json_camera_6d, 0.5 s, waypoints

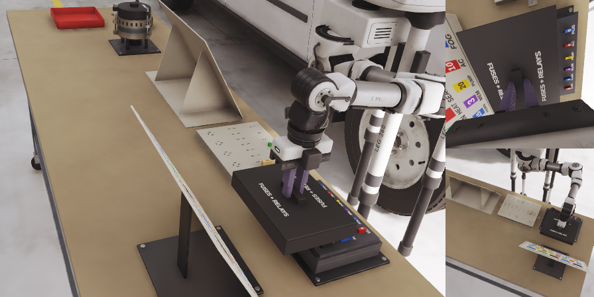R 144 83 984, -9 84 53, 91 -15 40, 17. Base. Camera 687, 9 -85 -52
{"arm": {"position": [0.144, 0.083, 0.984], "rotation": [-0.415, -0.513, 0.751, 0.906, -0.151, 0.397], "gripper": 0.017}, "base": [0.000, 0.000, 0.000]}

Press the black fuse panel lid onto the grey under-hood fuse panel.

{"arm": {"position": [0.217, 0.081, 1.019], "rotation": [-0.414, -0.514, 0.751, 0.905, -0.150, 0.397], "gripper": 0.000}, "base": [0.000, 0.000, 0.000]}
